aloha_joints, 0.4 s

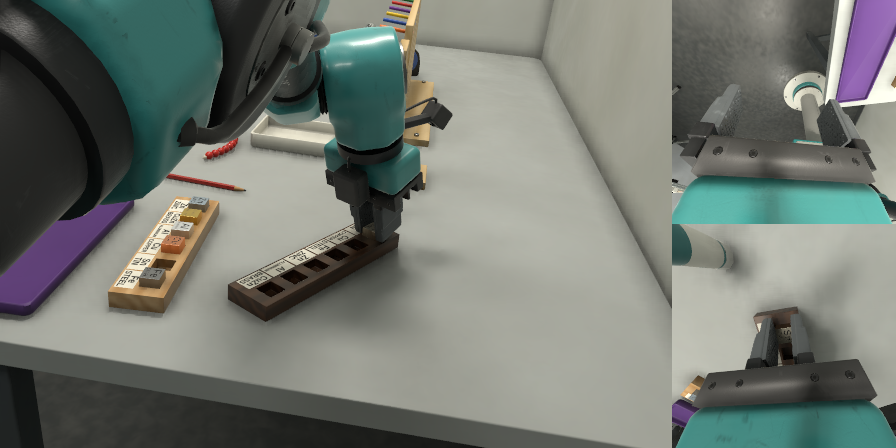R joints -13 70 54 -36 49 44, 874 -94 36, 29 -6 -95, -20 -98 0, 19. L joints 3 31 90 -23 60 8, 644 391 202, 0 0 -100, 0 -100 0, 94. Camera 218 -356 384, 80 39 -45, 47 -88 8
[0.058, 0.538, 1.568, -0.405, 1.052, 0.147, 1.00, -0.231, 1.223, 0.941, -0.622, 0.857, 0.769, 0.20]

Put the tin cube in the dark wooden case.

[0.058, 0.538, 1.567, -0.405, 1.052, 0.147, 1.00, -0.230, 1.220, 0.948, -0.623, 0.848, 0.772, 0.36]
